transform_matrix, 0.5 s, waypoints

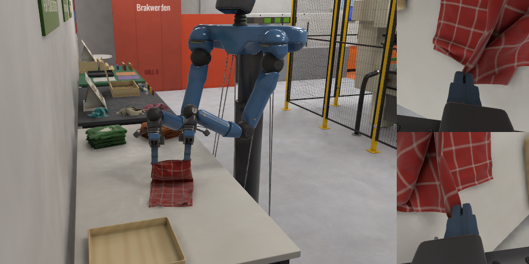R 632 -103 136, 41 31 -86, 68 53 52, 2. L 543 18 147, 46 23 -86, -67 -54 -51, 2. Base. Camera 1836 961 800, -79 -53 -31, -56 83 0
right matrix: -0.613 0.676 0.410 0.632 0.790 0.526 0.314 -0.103 -0.003 0.516 -0.856 0.136; gripper: 0.002
left matrix: 0.582 -0.669 0.463 0.543 -0.807 -0.544 0.230 0.018 0.097 -0.508 -0.856 0.147; gripper: 0.002
base: 0.000 0.000 0.000

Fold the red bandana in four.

right matrix: -0.613 0.652 0.446 0.666 0.790 0.510 0.340 -0.076 -0.006 0.561 -0.828 0.124; gripper: 0.004
left matrix: 0.601 -0.676 0.426 0.585 -0.798 -0.530 0.285 0.048 0.033 -0.511 -0.859 0.136; gripper: 0.001
